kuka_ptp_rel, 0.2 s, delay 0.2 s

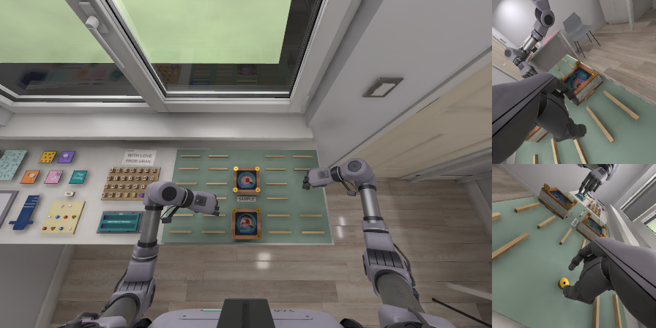R joints 8 31 73 -109 90 79, 404 -301 49, 0 5 -100, 0 100 5, 18, tips 15 24 124, 22 69 126, 5 44 74, -11 40 66, -27 38 59. L joints -8 18 111 -122 102 95, 285 148 108, -1 -4 -100, 18 98 -4, 26, tips 15 -18 125, 23 -74 126, 5 -44 74, -11 -40 66, -27 -38 60. Torso joints 667. Base. Head 0 69. Camera 216 0 814, 36 0 -93, 0 -100 0

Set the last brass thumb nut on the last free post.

R: PTP_REL {A1 0.09, A2 -0.04, A3 -0.20, A4 -0.06, A5 0.00, A6 -0.12}
R: GRIP(17.3)
L: GRIP(26.1)
